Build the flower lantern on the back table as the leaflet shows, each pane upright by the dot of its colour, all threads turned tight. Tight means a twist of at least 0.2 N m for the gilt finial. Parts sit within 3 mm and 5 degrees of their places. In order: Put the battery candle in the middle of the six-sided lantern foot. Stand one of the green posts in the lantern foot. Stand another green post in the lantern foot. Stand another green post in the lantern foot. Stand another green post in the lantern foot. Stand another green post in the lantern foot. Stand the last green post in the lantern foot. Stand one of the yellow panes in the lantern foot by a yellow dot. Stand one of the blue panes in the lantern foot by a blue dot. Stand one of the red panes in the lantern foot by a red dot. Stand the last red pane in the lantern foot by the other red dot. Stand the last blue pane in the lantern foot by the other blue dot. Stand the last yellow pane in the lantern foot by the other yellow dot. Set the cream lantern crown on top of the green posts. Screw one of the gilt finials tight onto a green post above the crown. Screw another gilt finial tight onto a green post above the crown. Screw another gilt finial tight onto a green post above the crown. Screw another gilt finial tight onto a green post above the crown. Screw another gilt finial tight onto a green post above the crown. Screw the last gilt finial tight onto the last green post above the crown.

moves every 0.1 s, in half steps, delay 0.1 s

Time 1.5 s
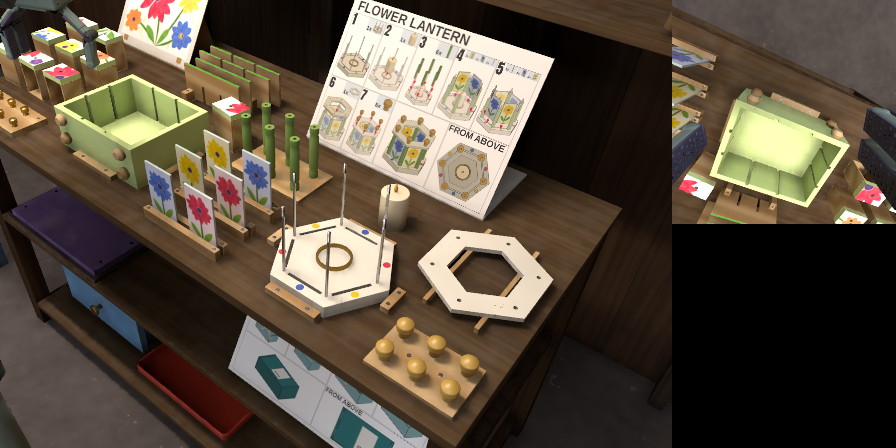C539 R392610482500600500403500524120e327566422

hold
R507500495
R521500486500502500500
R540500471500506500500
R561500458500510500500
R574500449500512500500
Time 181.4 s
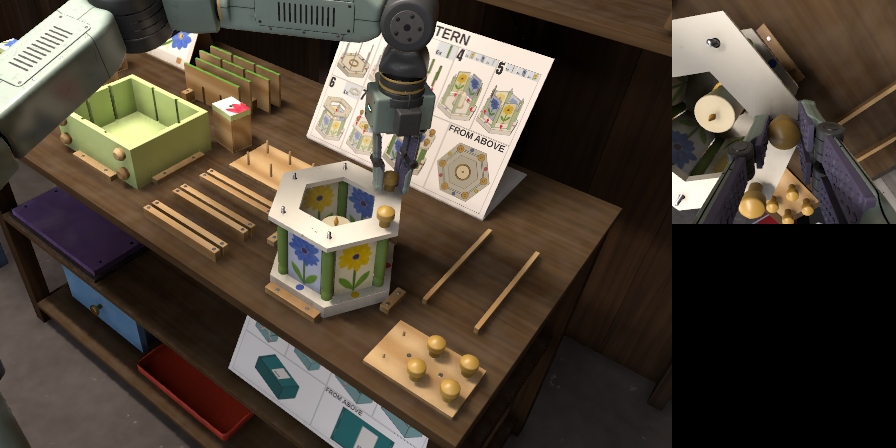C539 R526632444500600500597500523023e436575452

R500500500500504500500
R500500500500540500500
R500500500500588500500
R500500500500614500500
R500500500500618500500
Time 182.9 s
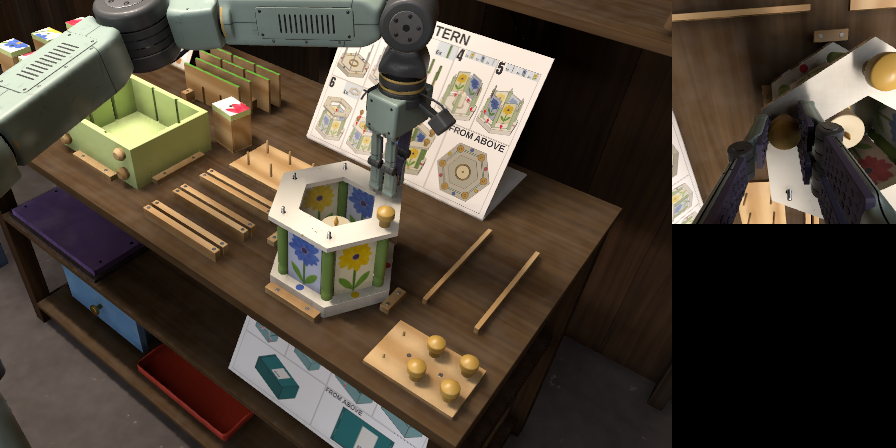C539 R526633444500600500426500433023e437583454

R499500499500620500500
R499500499500620500500
R499500499500620500500
R499500499500620500500
R499500499500622500500
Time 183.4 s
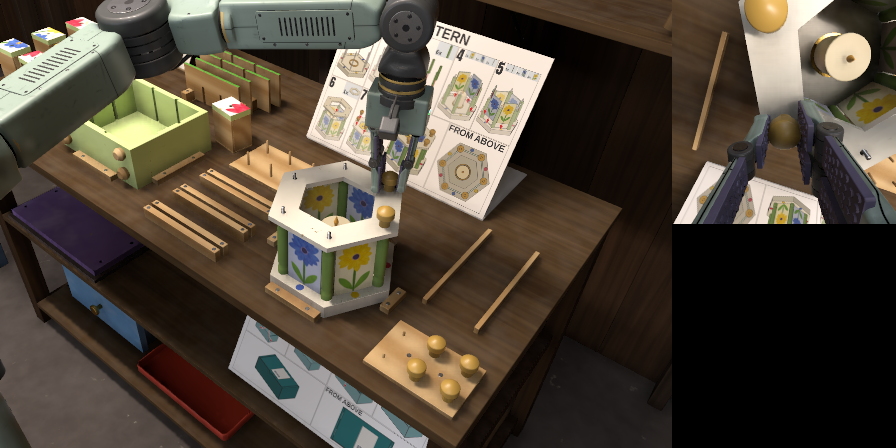C539 R526633443500600500407500537023e437585454

R499500499500620500500
R499500499500622500500
R499500499500616500500
R499500499500582500500
R499500499500536500500
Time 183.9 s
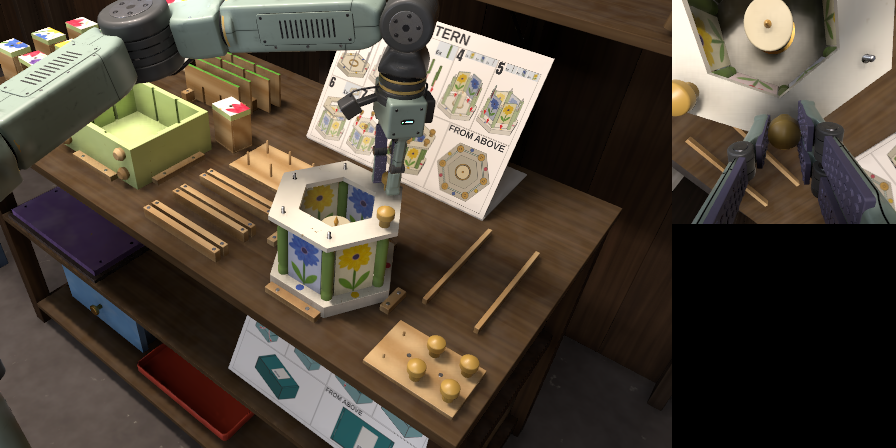C539 R526633443500600500488500599023e437587454

hold
hold
R500500500500500500510
R500500500500500500509
R500500500500498500500
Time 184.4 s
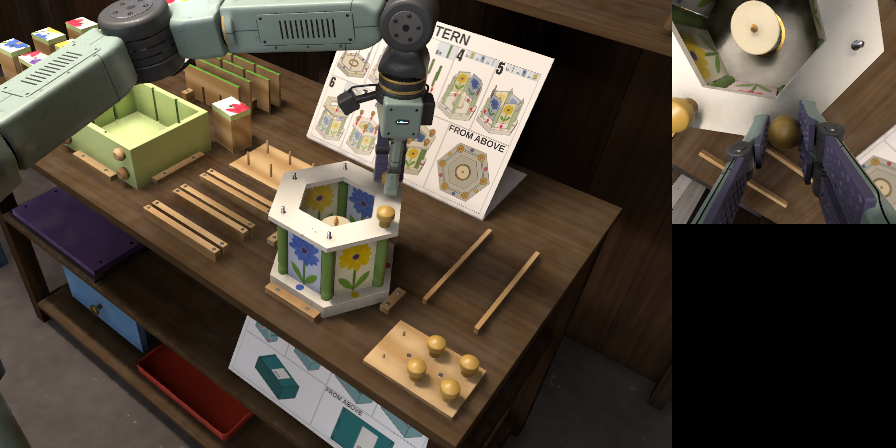C539 R526633443500600500496500600027e437587454

hold
R500502500500496500500
R500502500500460500500e503506500
R500500500500412500500
R500500500500386500500
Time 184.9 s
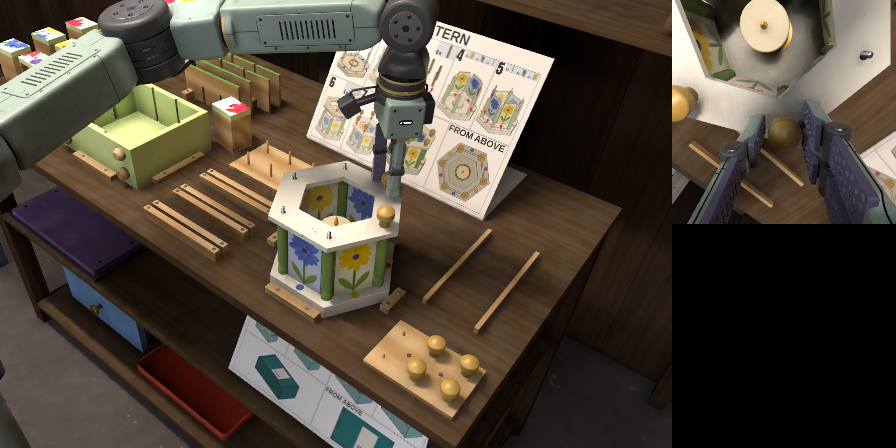C539 R526633443500600500475500597032e438588454

R500498500500382500500
R500500500500380500500
R500500500500378500500
R500500500500380500500
R500500500500378500500
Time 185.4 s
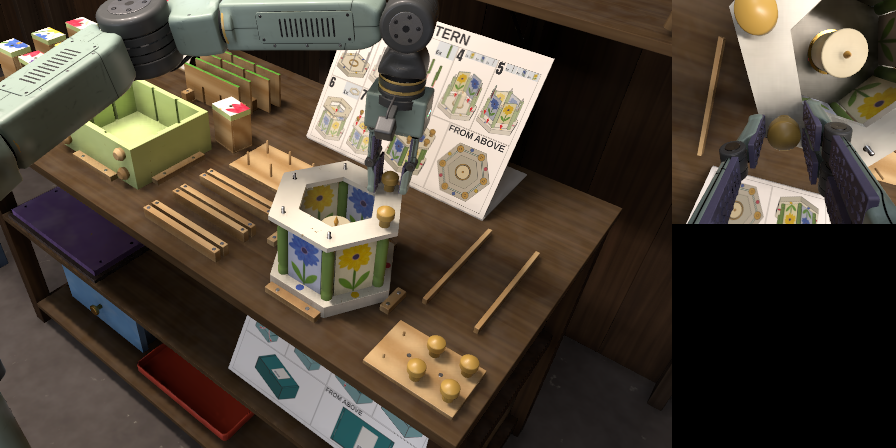C539 R526633443500600500402500521032e437586454

R500500500500380500500
R500500500500382500500e500498500
R500498500500382500500
R501500501500378500500
R501500501500380500500
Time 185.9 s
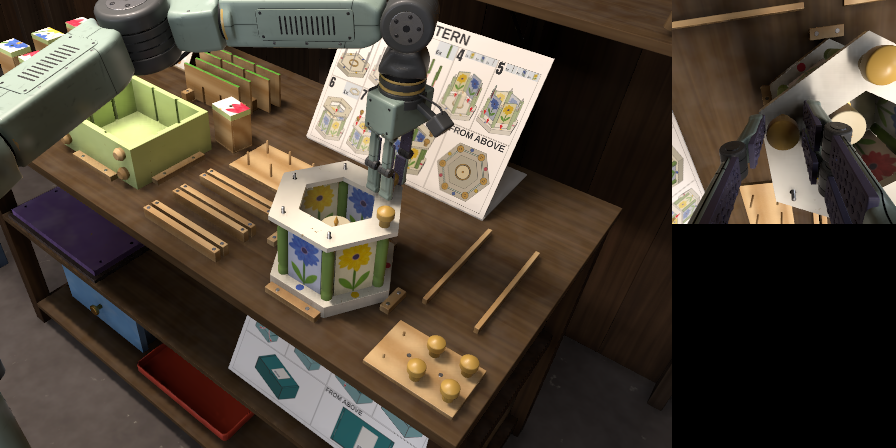C539 R526633443500600500437500422032e437584454

R500500500500380500500
R500500500500378500500
R500500500500378500500
R499500501500380500500
R499500501500382500500
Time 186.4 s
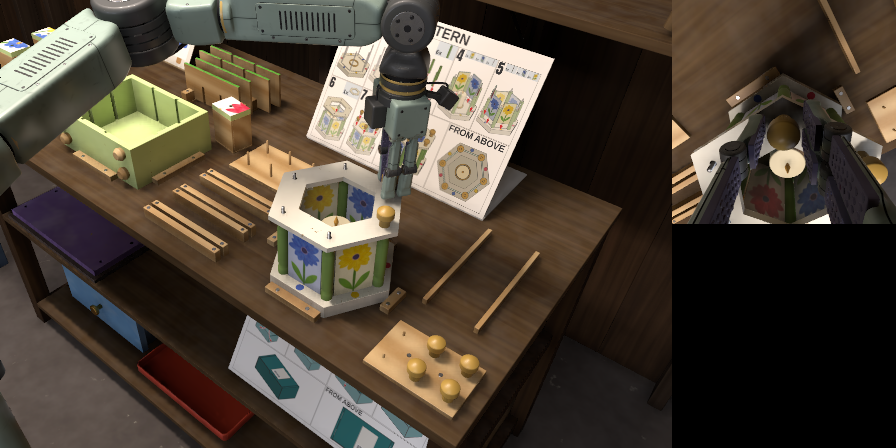C539 R526633443500600500533500406032e437580453

R500500500500378500500
R500500500500378500500
R499498499500380500500
R500500500500380500468
R500500500500420500500
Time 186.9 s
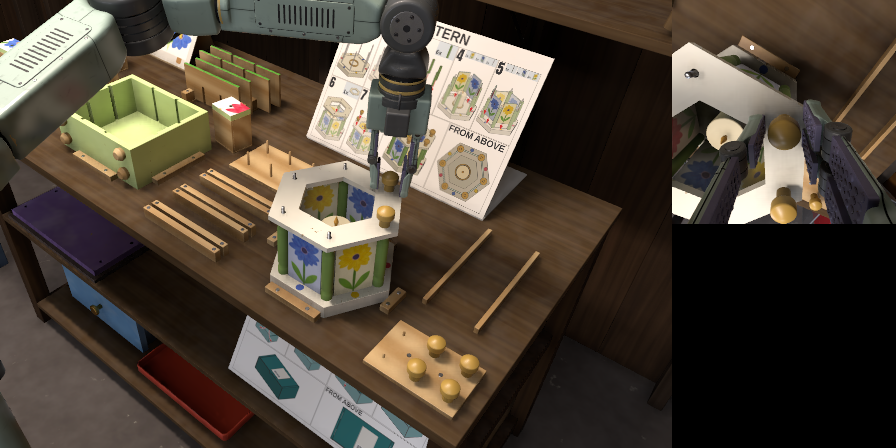C539 R526633443500600500600500499032e436576452

R500500500500468500500
hold
hold
hold
R500500500500504500500
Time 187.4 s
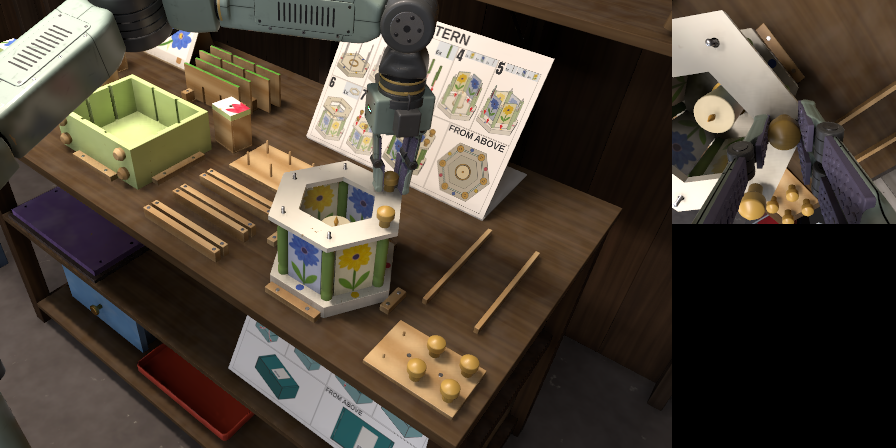C539 R526633444500600500597500523023e436574452

R500500500500540500500
R500500500500588500500
R500500500500614500500
R500500500500620500500
R500500500500620500500
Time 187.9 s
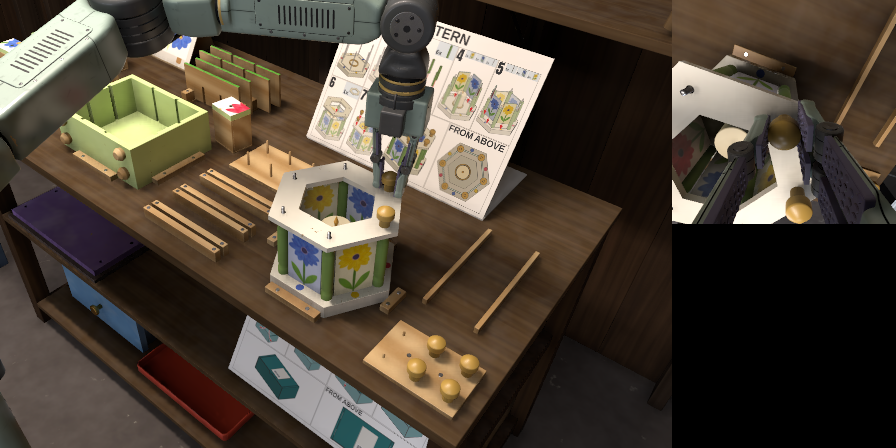C539 R526633444500600500592500460023e436576452

R500500500500620500500
R500500500500622500500e504522504
R501500499500620500500
R501500499500620500500
R500500500500618500500
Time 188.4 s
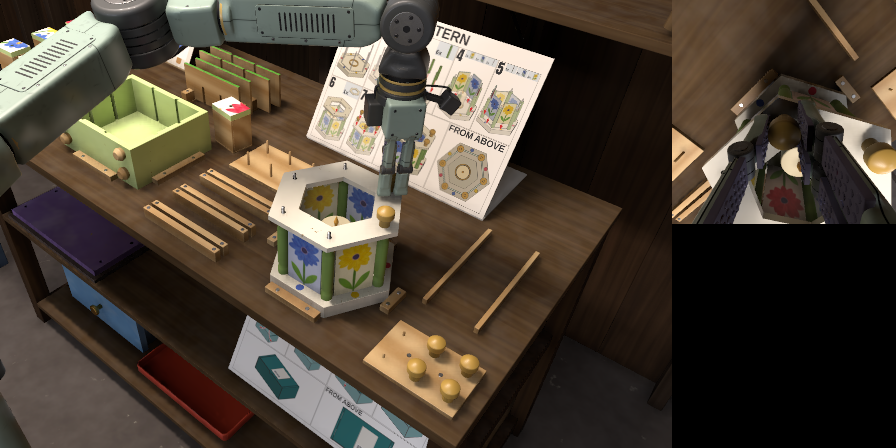C539 R526633444500600500505500400023e437581453

R499500499500622500500
R499500499500620500500
R499500499500622500500
R499500499500622500500
R499500499500622500500
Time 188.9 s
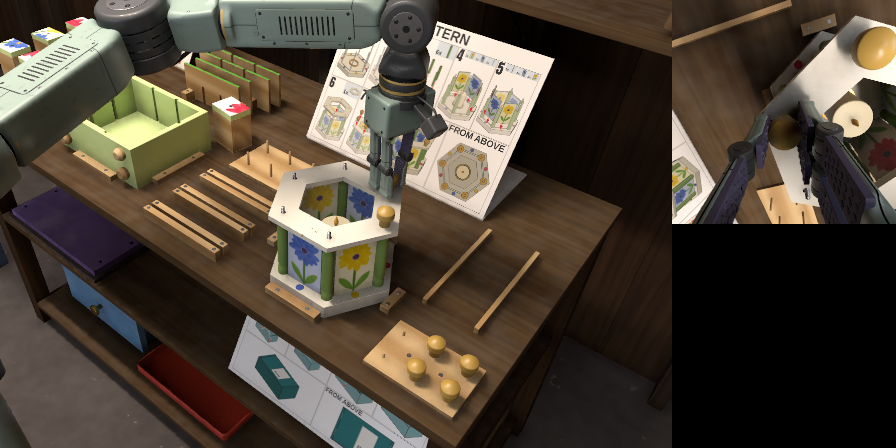C539 R526633443500600500413500451023e437584454

R499500499500622500500
R499500499500622500500
R499500499500618500500
R499500499500620500500
R499500499500620500500
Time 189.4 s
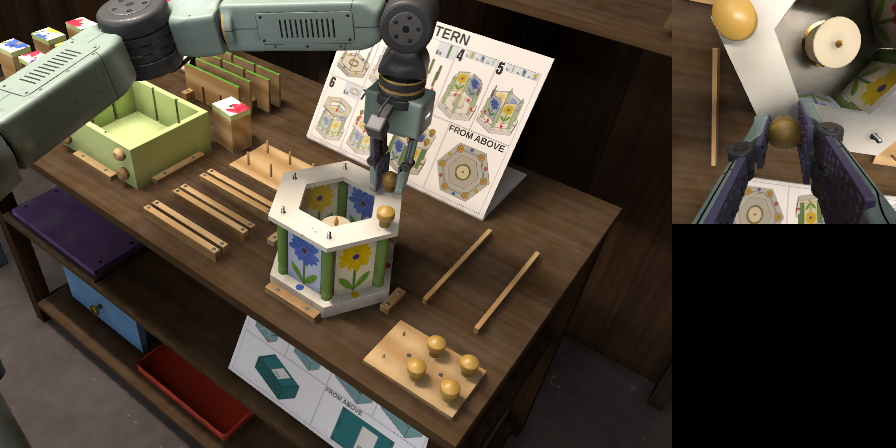C539 R526633443500600500417500556023e437586454

R499500499500622500500
R499500499500620500500
R499500499500582500500
R499500499500534500500
hold
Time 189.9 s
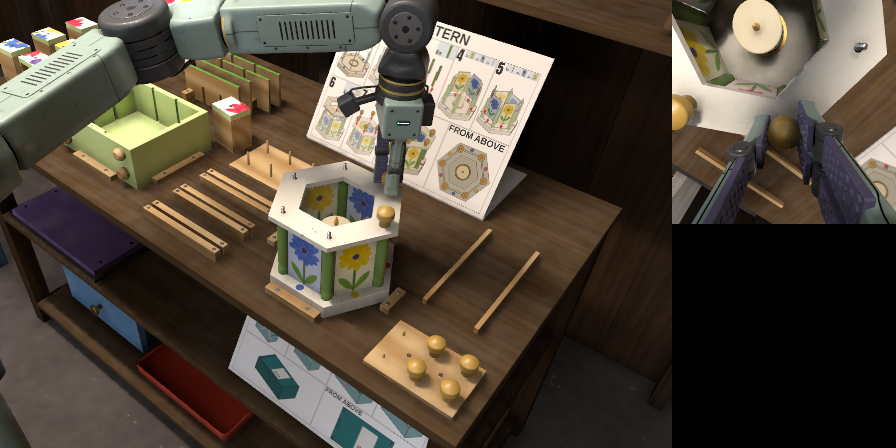C539 R526633443500600500495500600023e437587454

hold
R500500500500500500500
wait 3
R500500500500500500510
R500500500500500500509
hold
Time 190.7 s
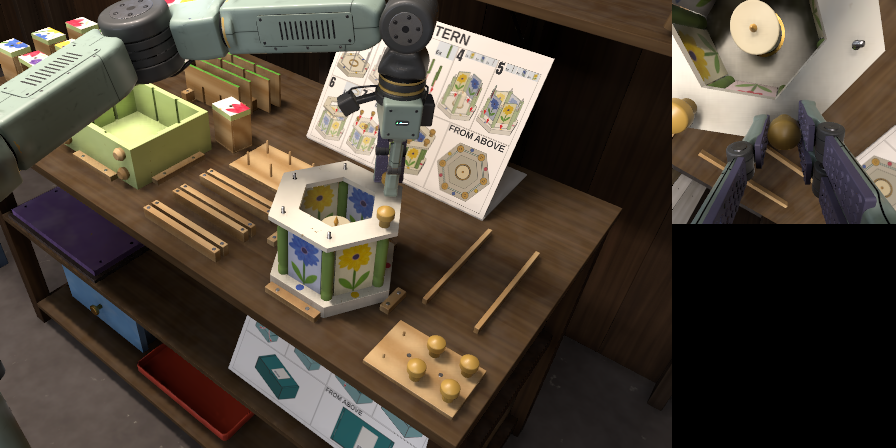C539 R526633443500600500496500600027e437588454

hold
R500500500500488500500
R500500500500444500500
R500500500500402500500
R499500499500382500500
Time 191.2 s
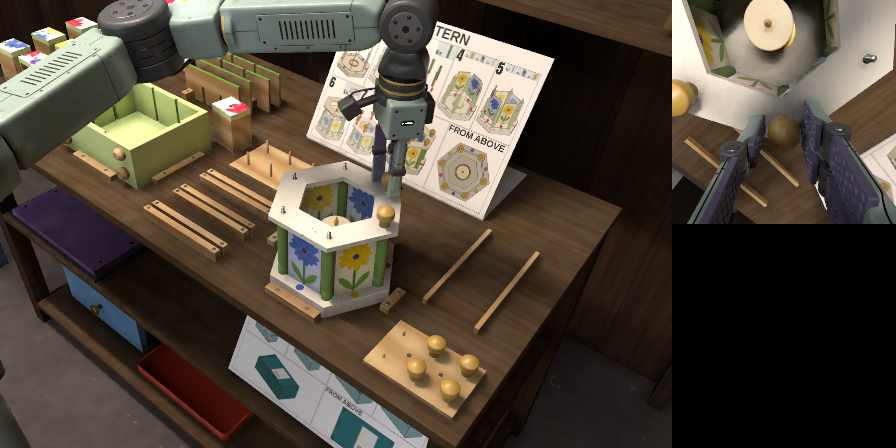C539 R526633443500600500469500595032e437587454

R499500499500380500500
R500500500500380500500
R501500501500380500500
R501500501500380500500
R500500500500382500500
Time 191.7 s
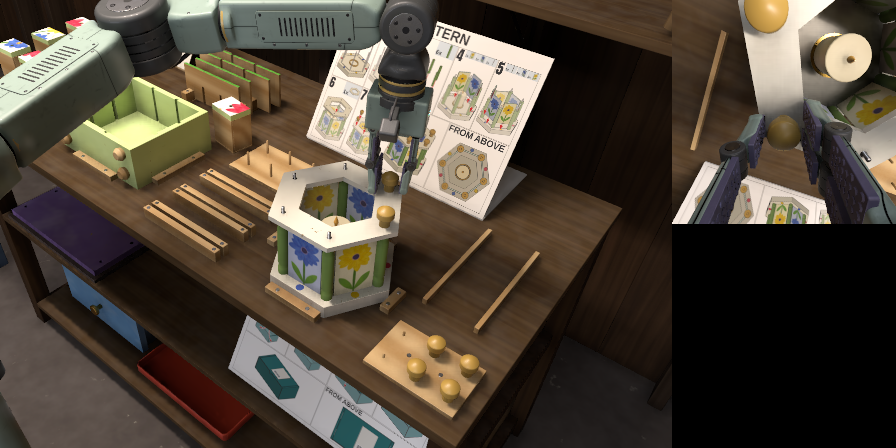C539 R526633443500600500401500515032e437585454

R500498500500380500500
R500500500500378500500
R500500500500378500500e497498500
R500500500500380500500
R500500500500380500500
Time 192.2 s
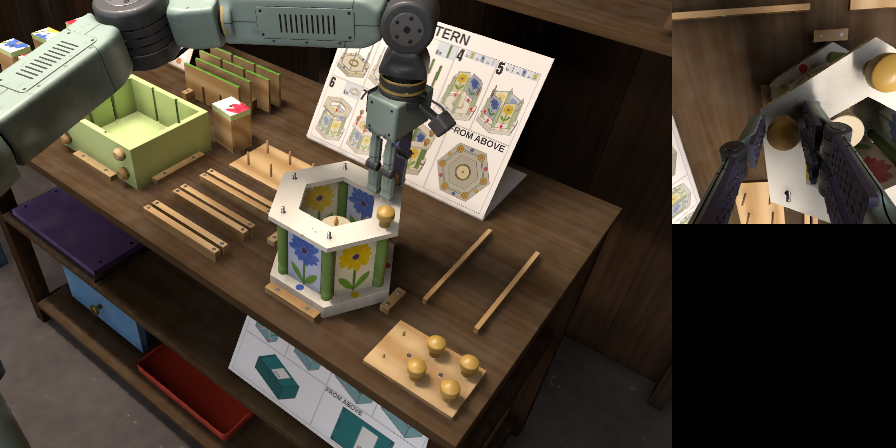C539 R526633443500600500443500418032e437582453

R500500500500380500500
R500500500500380500500
R500500500500378500500
R500500500500378500500
R499500501500380500500
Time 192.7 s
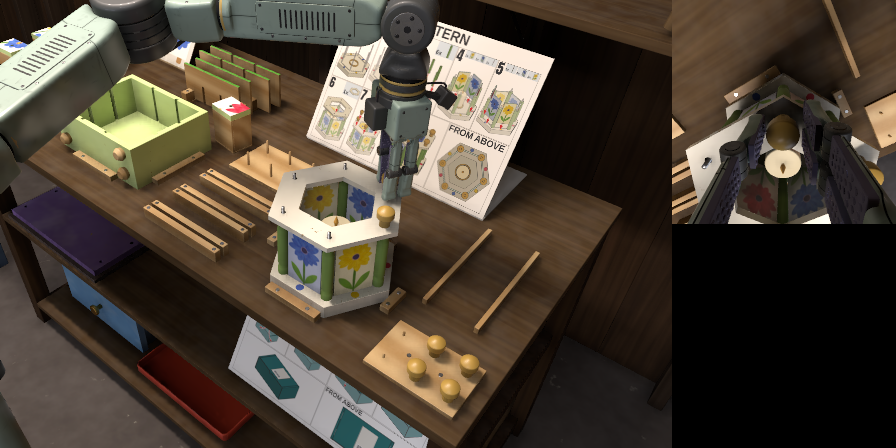C539 R526633443500600500539500408032e437579453

R499498501500380500500
R499500501500380500500
R500500500500380500500
R500500500500392500468
R500498500500434500500
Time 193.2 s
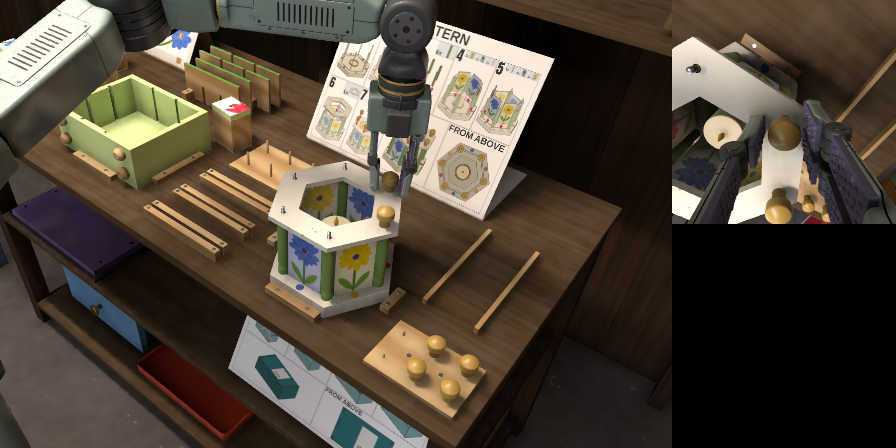C539 R526633444500600500600500494032e436574452

R500500500500476500500
R500502500500496500500
hold
hold
R500502500500512500500
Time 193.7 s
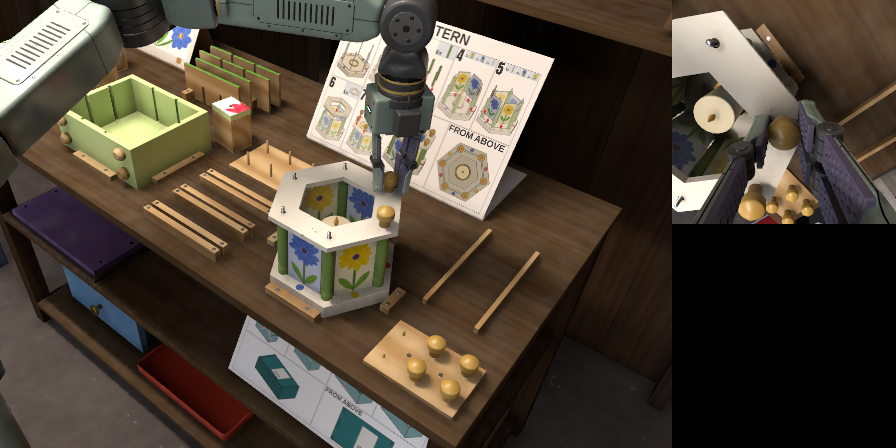C539 R526633444500600500597500524023e436573451

R500502500500556500500
R500502500500598500500
R501502499500616500500
R501502499500622500500
R501502499500624500500
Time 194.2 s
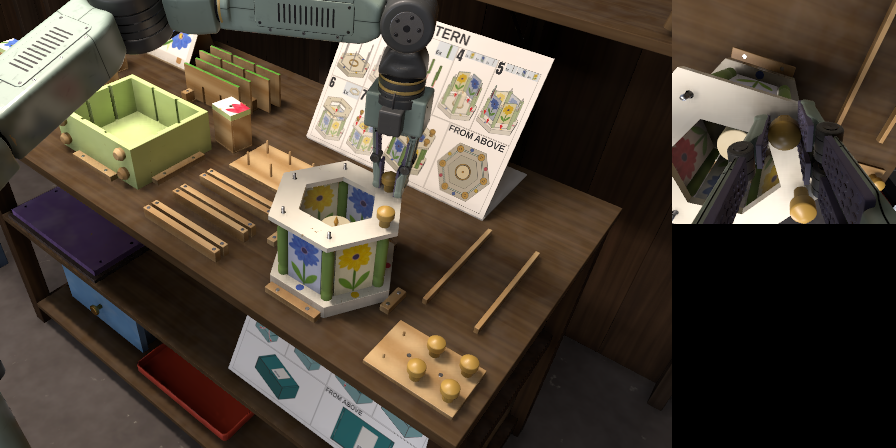C539 R526633444500600500589500455023e436575452

R500502500500622500500
R499502499500622500500
R499502499500622500500
R500502497500622500500
R499502499500622500500
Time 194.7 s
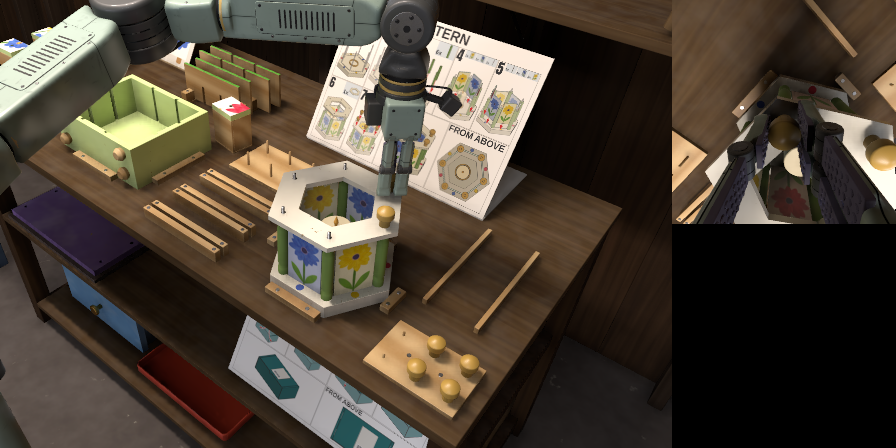C539 R526633444500600500499500400023e436579453

R499502499500622500500
R499502499500620500500
R499502499500624500500
R499502499500620500500
R499502499500622500500
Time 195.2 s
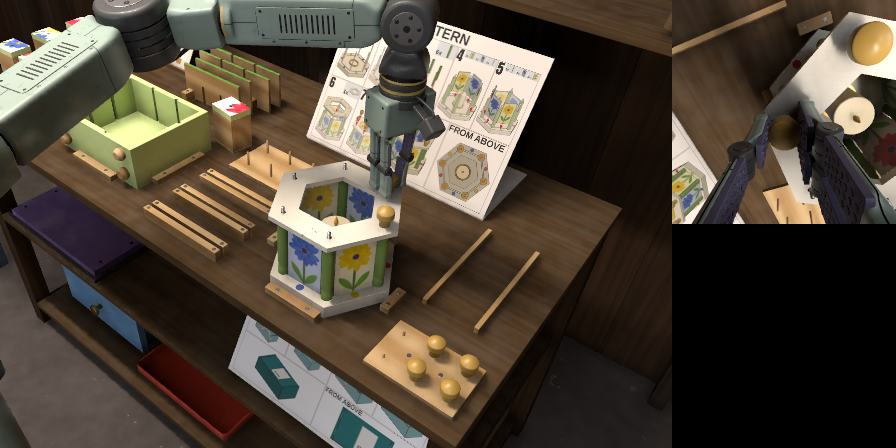C539 R526633443500600500410500456023e437583454

R499502499500624500500
R497502500500624500500
R497502500500622500500
R499502499500624500500
R499502499500614500500
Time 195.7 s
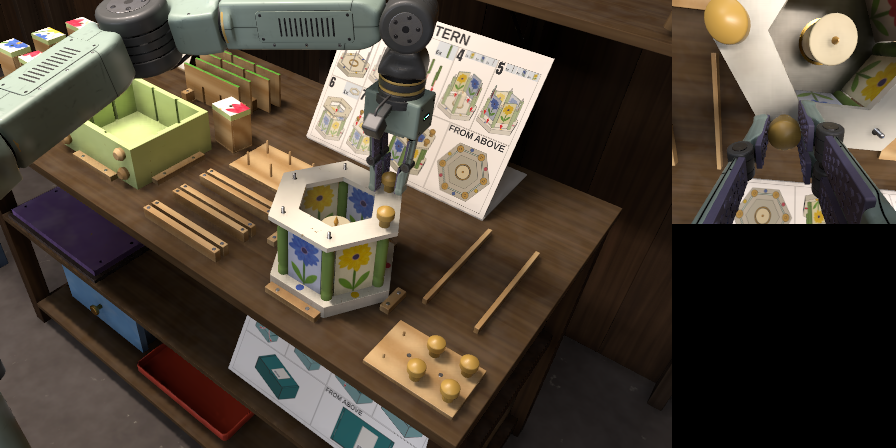C539 R526633443500600500421500562024e437585454

R500500500500490500500
hold
hold
hold
hold
R500500500500532500500
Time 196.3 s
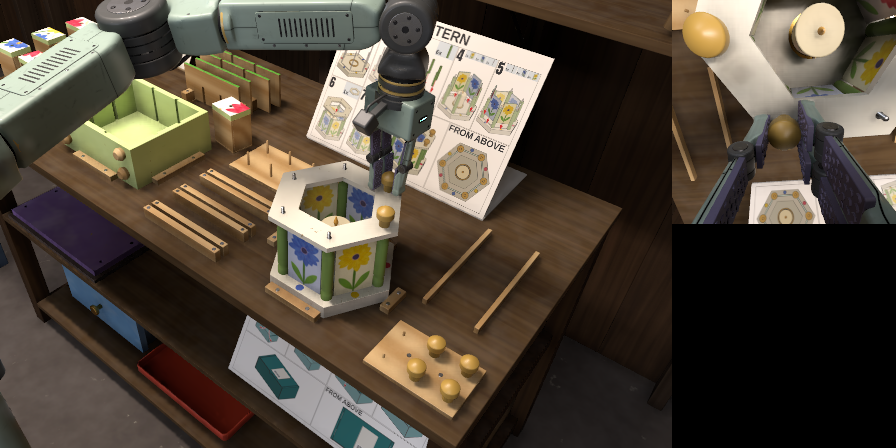C539 R526633443500600500426500568023e437585454

R500498500500566500500
R500498500500582500500
R500500500500582500500
R500500500500566500500
R500500500500546500500
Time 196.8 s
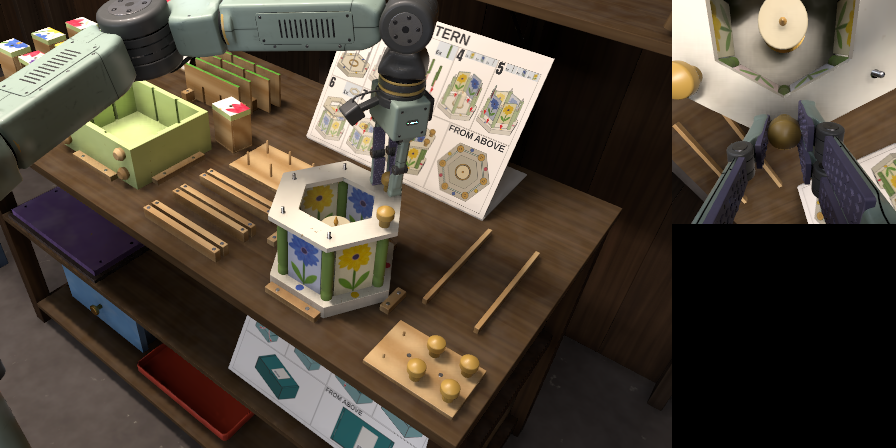C539 R526633443500600500470500595024e437586454

R501498499500530500500
R501498499500518500515
hold
R500500500
hold
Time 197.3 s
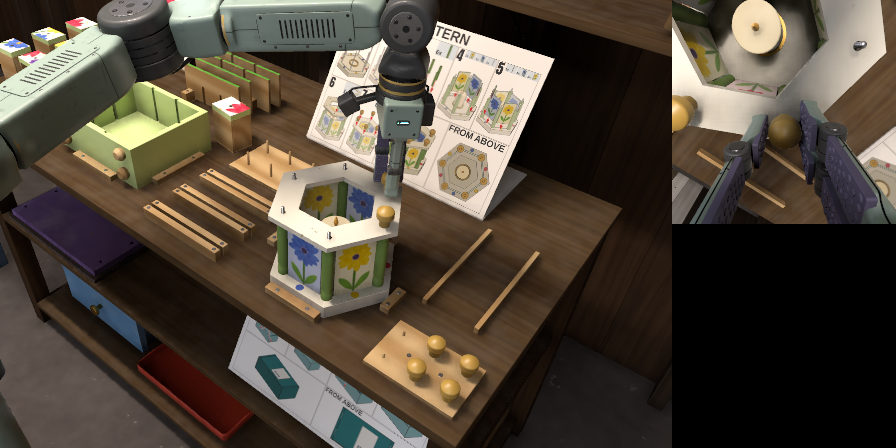C539 R526633443500600500494500600030e437586454

R500498500
R500484500
R500468497500496500500
R502448491500482500500
R508436480500462500500
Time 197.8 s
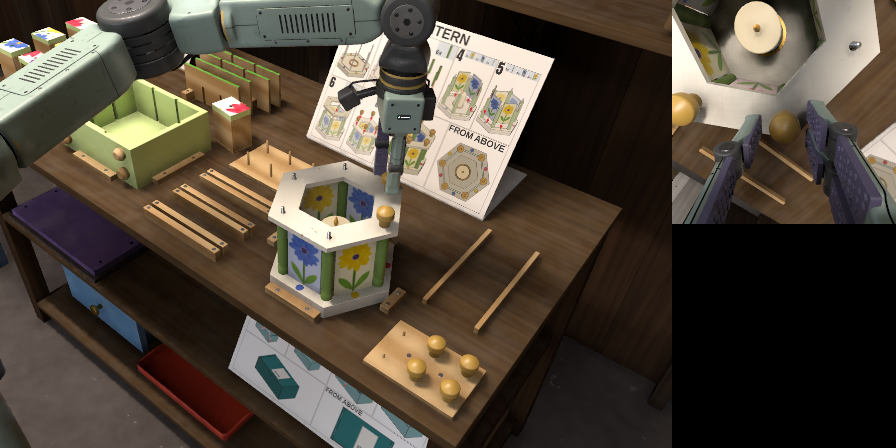C539 R526630443500600500493500600038e438585454

R516454453500442500500
R525482425500426500500
R529500418500422500500
R528502422500420500500
R525502425500420500500
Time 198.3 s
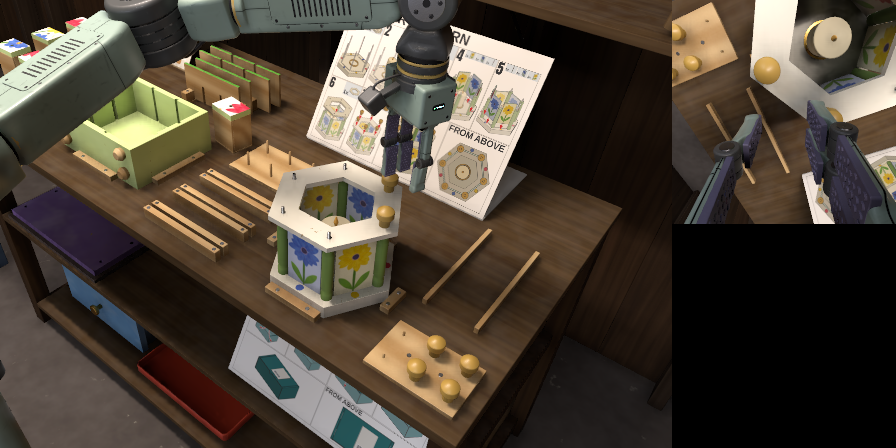C539 R531621429500600500442500582038e444578448

R525504425500420500500
R525504428499422499500
R524506430499420499500
R523518434499420501500
R521532435500420500500
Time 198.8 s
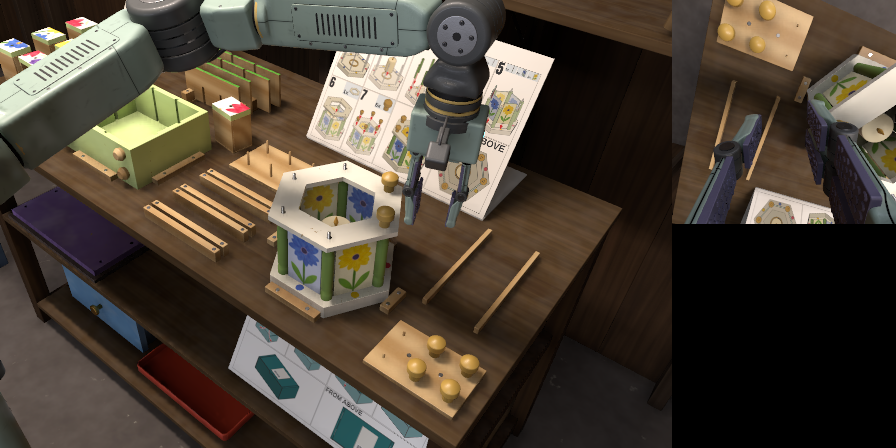C539 R537622410500600500402500522038e454575440

R518550448500422500500
R514562458499420499500
R511574470499420499500
R509584473500422500500
R506586479500430500500e513540498
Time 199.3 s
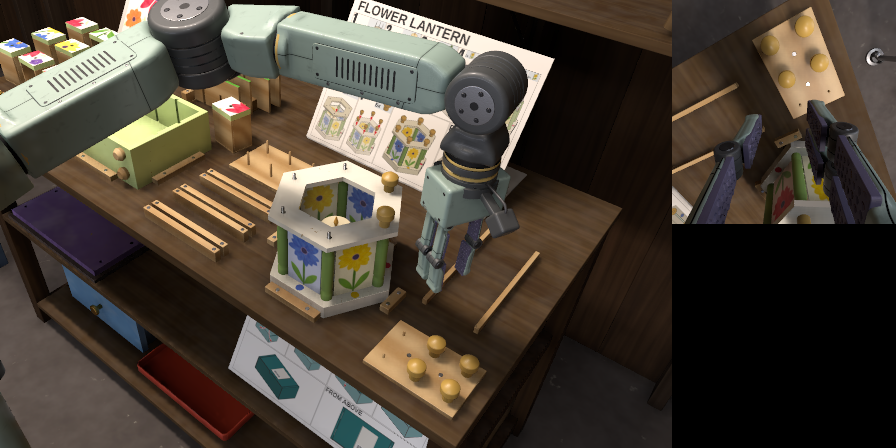C539 R542635396500600500413500450038e460579435

R506580481499444499500
R504562490499468499500
R501544496
R501522499
hold
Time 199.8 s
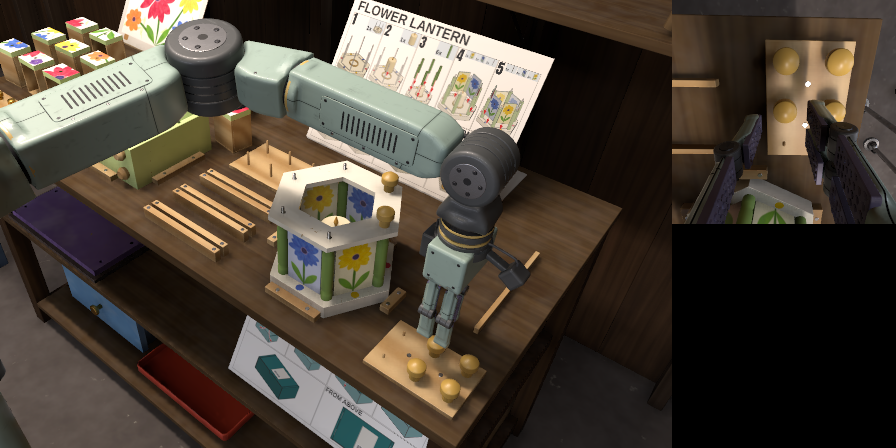C539 R543654392500600500440499420038e463587434

hold
hold
R497510500501502499500
R496522502
R497538500
R499548501
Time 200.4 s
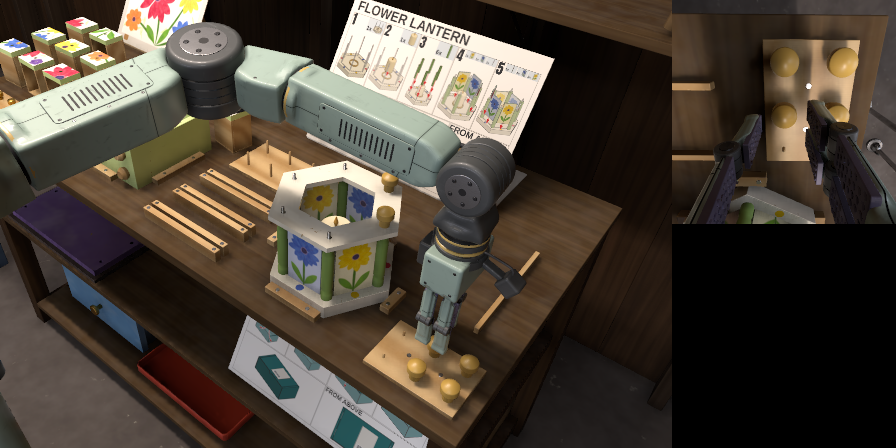C539 R543656392500600500440500420038e463589434

R500544500
R500530500
R500514500
R500506500
hold
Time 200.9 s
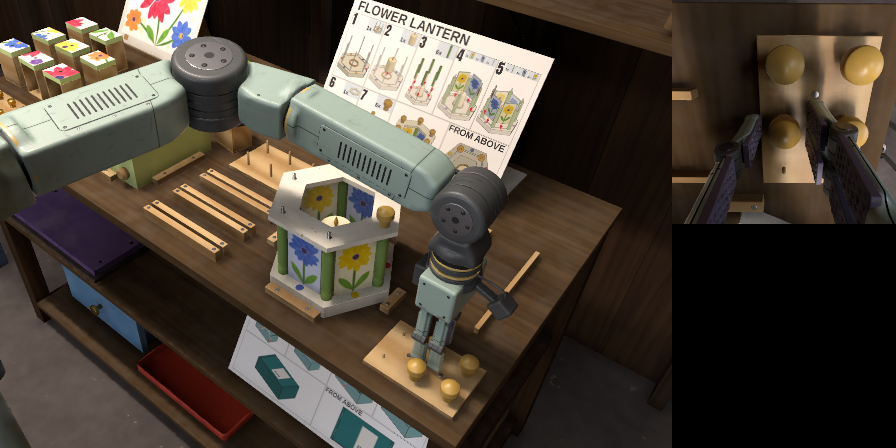C539 R543666392500600500440500420038e464593435

R500500500500500500462
hold
hold
hold
hold
